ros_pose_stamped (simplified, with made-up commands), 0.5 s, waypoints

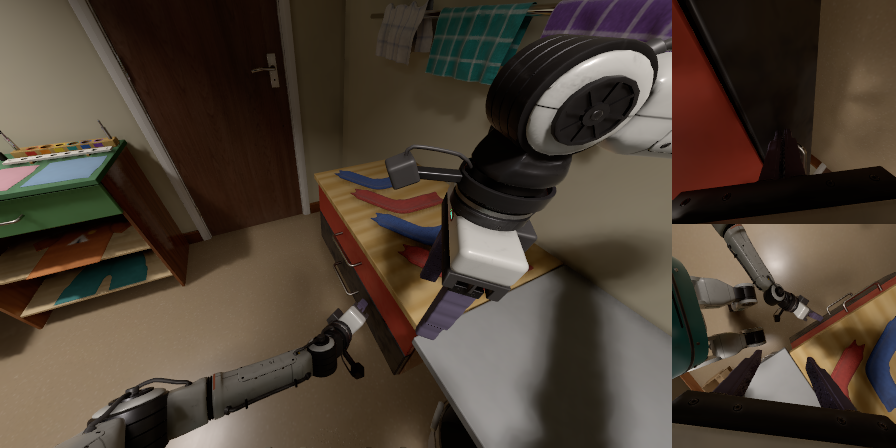R 320 -132 902, 1 3 -100, 94 -33 0, 81. L 504 -81 540, 72 -43 -54, -24 57 -78, 4. Base. Head 0 42. Camera 153 1 1196, 74 0 -67, 0 -100 0
right_pose: {position: {x: 0.3198, y: -0.1324, z: 0.9021}, orientation: {x: -0.815, y: -0.580, z: -0.015, w: 0.011}}
right_gripper: {position: 0.0808}
left_pose: {position: {x: 0.5040, y: -0.0808, z: 0.5403}, orientation: {x: -0.284, y: 0.830, z: -0.364, w: 0.312}}
left_gripper: {position: 0.0036}
base: {forward: 0.0000, left: 0.0000, turn_left: 0.000}
head: {pan: 0.001, tilt: 0.733}

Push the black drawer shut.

right_pose: {position: {x: 0.3202, y: -0.1327, z: 0.9017}, orientation: {x: -0.815, y: -0.580, z: -0.015, w: 0.011}}
left_pose: {position: {x: 0.5040, y: -0.0808, z: 0.5403}, orientation: {x: -0.282, y: 0.830, z: -0.367, w: 0.311}}
left_gripper: {position: 0.0071}
base: {forward: -0.0001, left: -0.0002, turn_left: -0.001}
head: {pan: 0.004, tilt: 0.734}
